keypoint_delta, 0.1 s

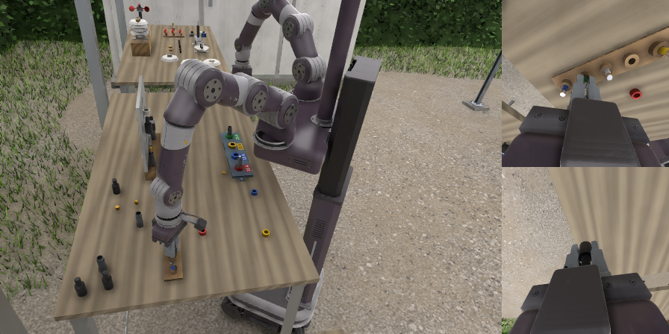R 1 685 1577, 1 100 -1, -99 1 -14, 24. L -166 773 632, -1 100 0, 39 0 92, 9. Base. Camera 815, 5 59 81, 100 -8 0

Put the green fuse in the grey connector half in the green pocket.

R500500500490500498510500501 L500499500496500493503500508 B500500500
